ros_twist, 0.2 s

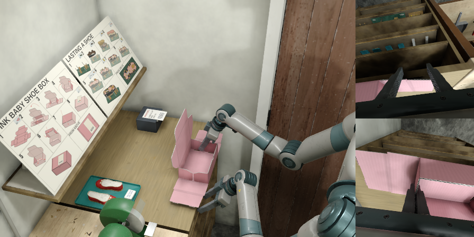R 757 -287 905, 41 11 -91, -27 96 0, 2. L 598 -22 869, 62 17 -76, -27 96 0, 68. Base. Camera 103 865 2159, 44 -64 -63, -84 -54 -4

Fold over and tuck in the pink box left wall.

right_twist: {linear: {x: 0.000, y: 0.000, z: 0.000}, angular: {x: 0.00, y: 0.00, z: 0.00}}
right_gripper: {position: 0.000}
left_twist: {linear: {x: 0.013, y: -0.004, z: 0.116}, angular: {x: 0.00, y: 0.00, z: 0.00}}
left_gripper: {position: 0.068}
cmd_vel: {linear: {x: 0.000, y: 0.000}, angular: {z: 0.00}}
